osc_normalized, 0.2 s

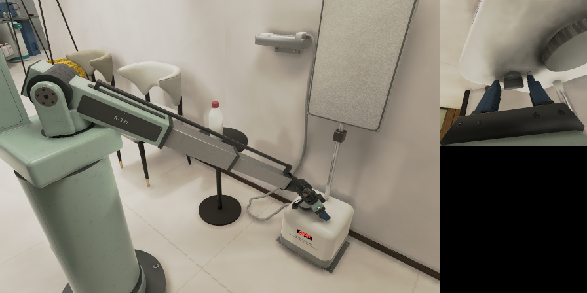R 790 -668 283, 42 -43 -80, 71 71 0, 56. Camera -287 -874 1231, 69 53 -49, 60 -80 -3

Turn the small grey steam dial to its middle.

[0.000, 0.000, 0.000, 0.000, 0.000, 0.000, 0.65]
